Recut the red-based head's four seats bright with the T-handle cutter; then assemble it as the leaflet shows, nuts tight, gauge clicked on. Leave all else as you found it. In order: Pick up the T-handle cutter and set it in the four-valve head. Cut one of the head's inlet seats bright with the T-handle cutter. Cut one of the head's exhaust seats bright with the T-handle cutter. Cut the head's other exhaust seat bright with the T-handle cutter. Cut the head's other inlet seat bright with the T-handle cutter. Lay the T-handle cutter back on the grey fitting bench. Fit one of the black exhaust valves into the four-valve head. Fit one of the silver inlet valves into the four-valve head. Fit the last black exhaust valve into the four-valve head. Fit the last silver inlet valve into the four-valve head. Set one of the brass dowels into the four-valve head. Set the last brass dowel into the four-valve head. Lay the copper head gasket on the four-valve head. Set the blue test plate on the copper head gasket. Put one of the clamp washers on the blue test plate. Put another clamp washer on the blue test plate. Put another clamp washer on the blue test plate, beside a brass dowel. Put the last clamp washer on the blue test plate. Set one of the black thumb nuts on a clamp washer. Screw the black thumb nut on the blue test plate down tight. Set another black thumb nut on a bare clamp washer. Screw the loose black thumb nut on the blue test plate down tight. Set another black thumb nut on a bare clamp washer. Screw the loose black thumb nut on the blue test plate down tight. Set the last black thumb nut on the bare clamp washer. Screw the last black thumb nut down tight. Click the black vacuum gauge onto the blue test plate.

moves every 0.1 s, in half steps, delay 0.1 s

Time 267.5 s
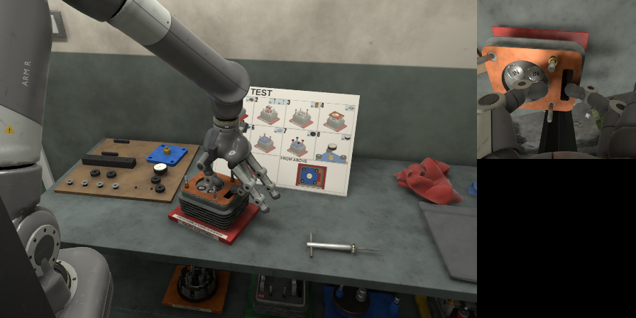C531 R491630428498600502586503449024t500475658i530624658m500523660r470625657e427502381

hold
R500486500t500494500m500506500
R497470501
R491448512
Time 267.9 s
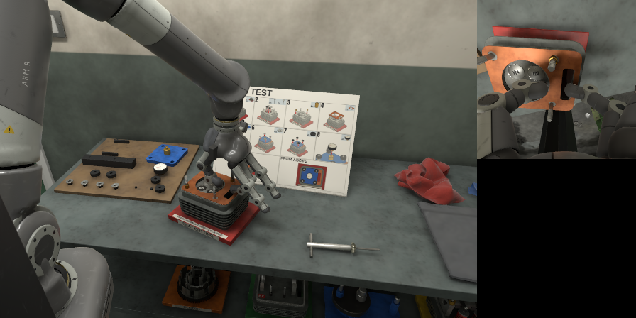C531 R491628428498600502586503449029t500473658i530625657m500525660r470625657e427500379

R483432527498502499500
R466434553
R447448578500504500500
R436472595500504500500
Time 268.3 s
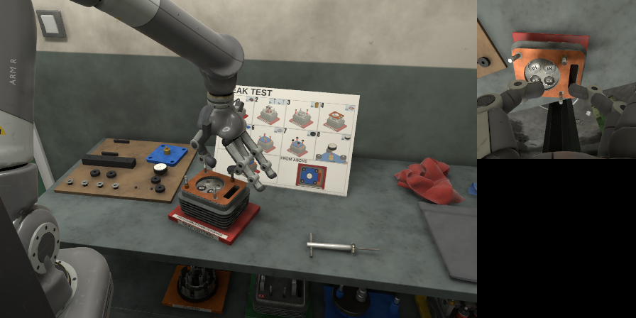C531 R485614436498600502585503448036t500469658i530625657m500528660r470625657e422499376

R434492601498504499500
R432502604498504499500
R430506604500504500500
R431506602500504500500
